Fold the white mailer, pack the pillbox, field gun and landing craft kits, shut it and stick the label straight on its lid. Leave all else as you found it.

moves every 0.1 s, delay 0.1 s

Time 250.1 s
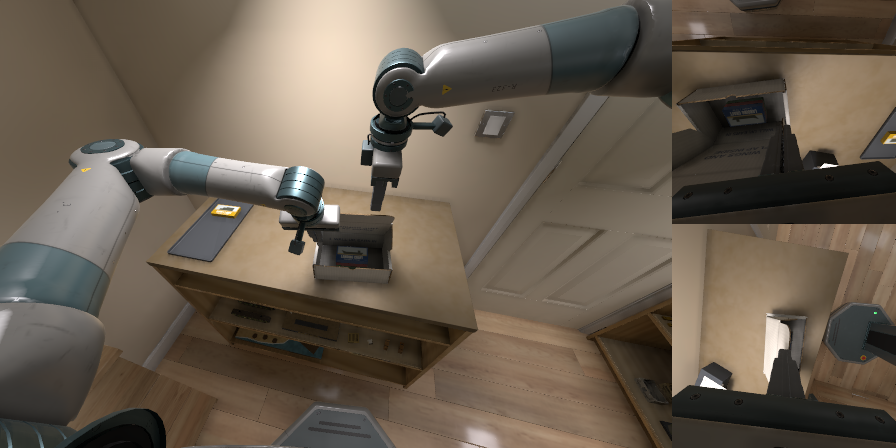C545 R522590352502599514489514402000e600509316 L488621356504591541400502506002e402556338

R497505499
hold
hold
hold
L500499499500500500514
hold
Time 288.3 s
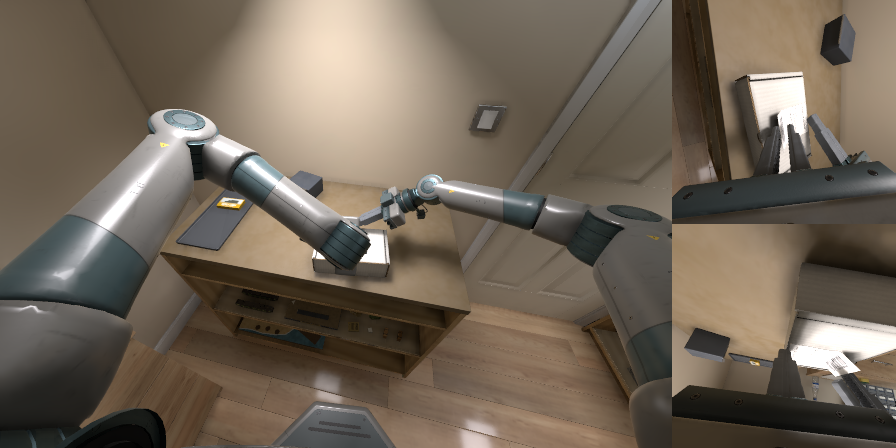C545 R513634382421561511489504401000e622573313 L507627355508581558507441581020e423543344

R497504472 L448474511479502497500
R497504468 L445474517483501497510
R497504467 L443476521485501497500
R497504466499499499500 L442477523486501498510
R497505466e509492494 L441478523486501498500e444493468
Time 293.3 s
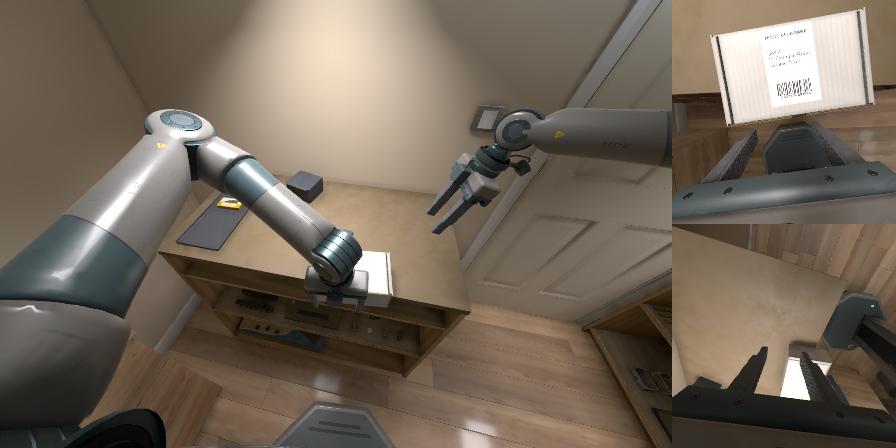C545 R566608358469595504490501400060e642529292 L501644317501599514599501489099e431547345

R483507511501500508500 L501500519502499499500
R467515523502500516472 L502499526504500499500
R454521532503500522500 L502499532505500499500
R450524536504500525485 L502499535506500499500
R448524537504500526500 L502499535506500499500
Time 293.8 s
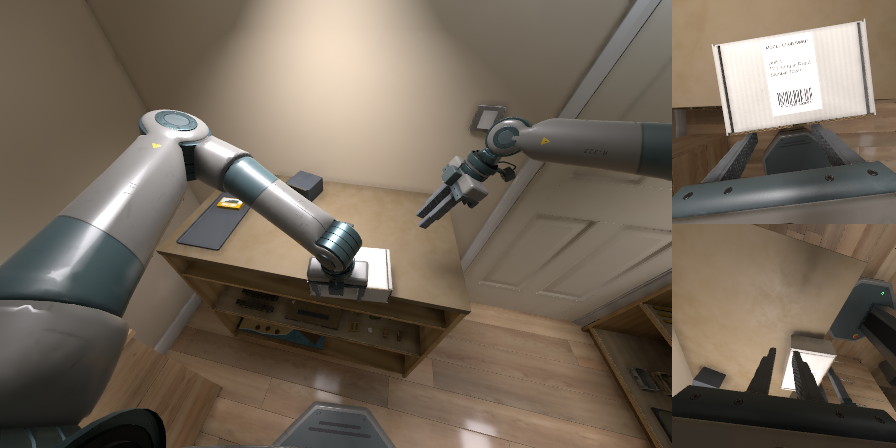C545 R556612366454589506490501400017e640539298 L502645327502598518599500489099e428546345

R448524537504500526485 L503499535507500499500e499497499
R448523538504501526500 L503499535507500499500e500496499
R450522536504501525500 L503499535507500499500
R464516526503501519500 L503499535506500499500
L503499535506500499500
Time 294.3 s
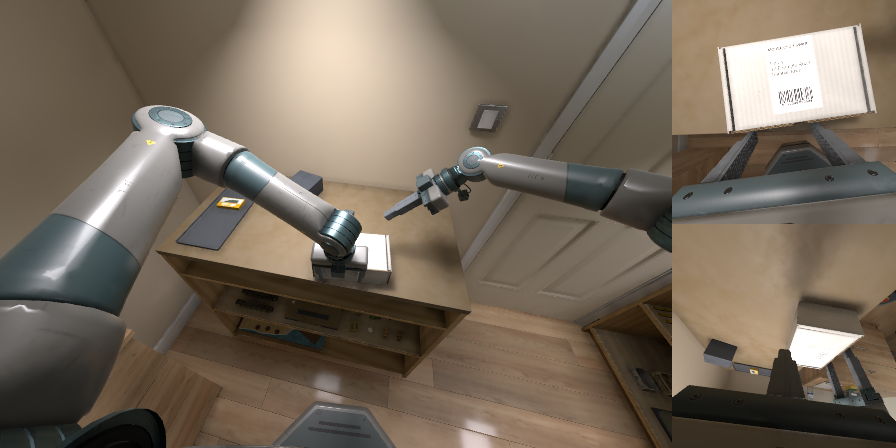C545 R537621379428569508490502401000e634558305 L504644340503597525599500489099e427545345

R492502505 L503499535507499499500
L503498533507500499500
L501498523
L500499513503500500500
hold
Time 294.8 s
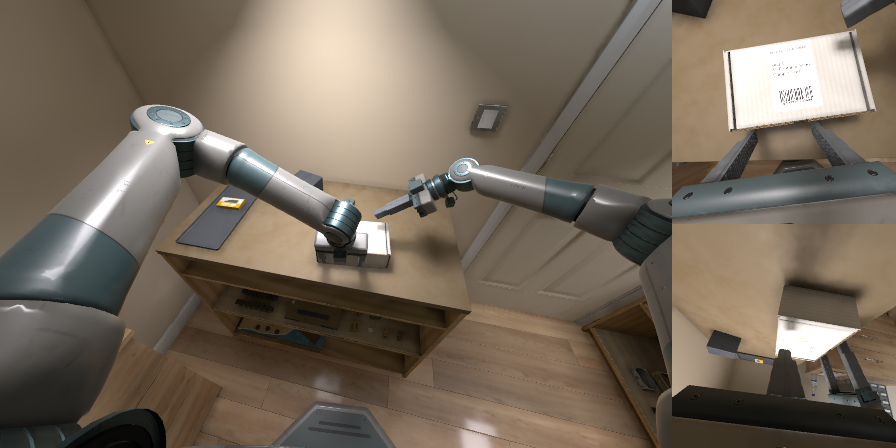C545 R532623383422562510489503401000e631565306 L505644354504594533599500489099e426545345

hold
R499499498
hold
R491502500
R476507503e483502514
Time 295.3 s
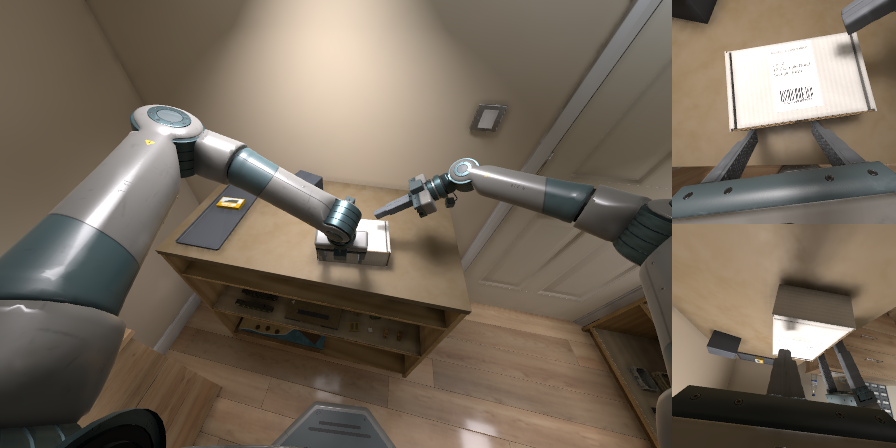C545 R532624383422562510489503401000e631565306 L505644355503594534599500489099e427545344

R462512505
R454515506
R458517506
R468518504
R480517502
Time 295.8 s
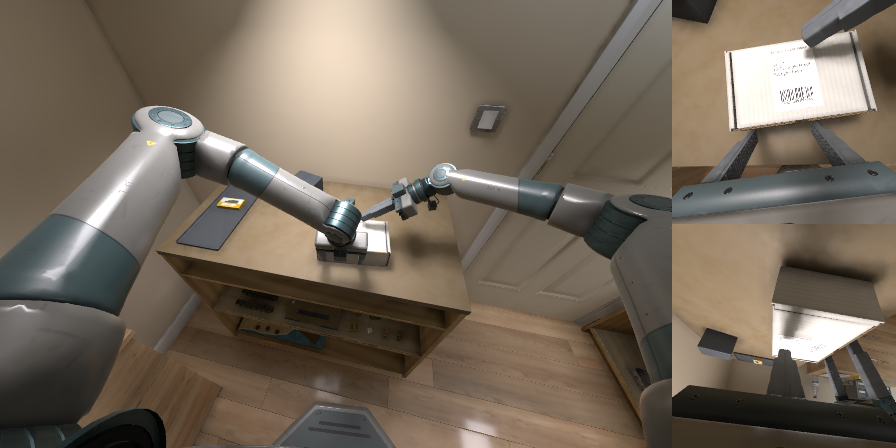C545 R520629385422562510490502401000e623567312 L505645355503594534599500489099e427545344

R490515500
R496511495
R497506487
R497504479
R497505474
